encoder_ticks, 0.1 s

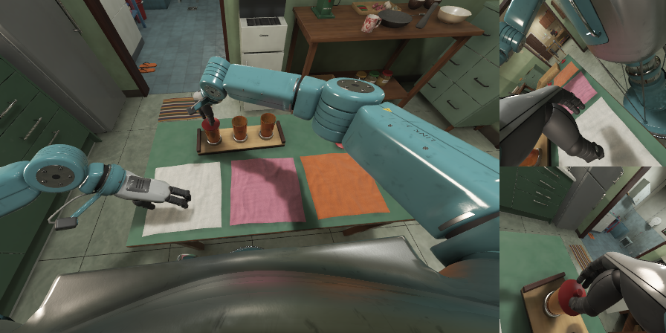R joints 84 -2 -86 59 54 -56 39, 598 96 920, 0 0 -100, 87 50 0, 29, tips 15 25 124, 22 69 125, 4 69 125. L joints 43 74 -56 135 90 -56 -40, 298 200 903, 1 0 -100, 0 100 0, 75, tips 15 -1 124, 21 -91 125, 4 -92 125. Torso joints 307. Base. Camera 135 -7 1346, 51 -5 -86, -10 -100 0
3002,2021,1064,2719,2665,1413,2493,29,15,25,124,22,69,125,4,69,125,2533,2887,1413,3583,3069,1413,1588,75,15,-1,124,21,-91,125,4,-92,125,307,0,0,2048

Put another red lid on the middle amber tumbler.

3015,2027,1073,2734,2672,1397,2493,29,15,25,124,22,69,125,4,69,125,2533,2887,1413,3583,3069,1413,1588,75,15,-1,124,21,-91,125,4,-92,125,307,0,0,2048
